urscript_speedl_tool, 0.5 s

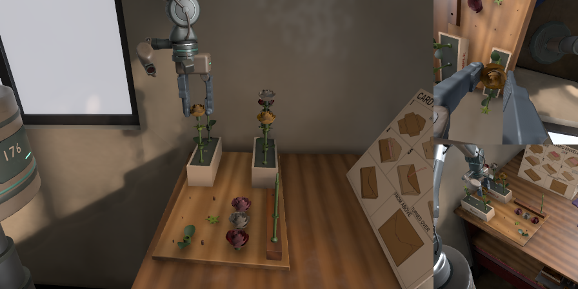R -81 259 789, 0 100 0, -99 0 14, 43. Base. Camera 1302, -2 41 91, 100 4 0

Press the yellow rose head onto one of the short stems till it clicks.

speedl(in_tool([-0.001, -0.001, 0.013, 0.00, 0.00, 0.00]), a=5)
rq_move(160)
set_base([0.000, 0.000, 0.000])
